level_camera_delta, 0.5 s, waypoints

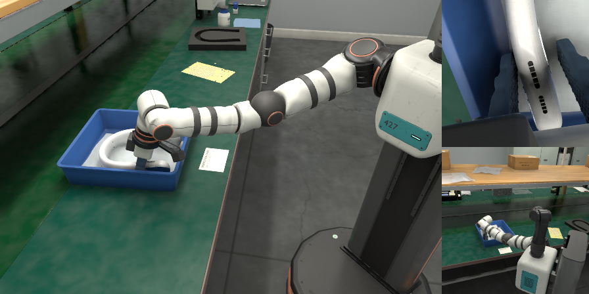R -215 604 669, -30 95 1, 2 0 100, 42. Camera 640, 0 61 79, 100 0 0

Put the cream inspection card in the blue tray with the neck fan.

R500373500
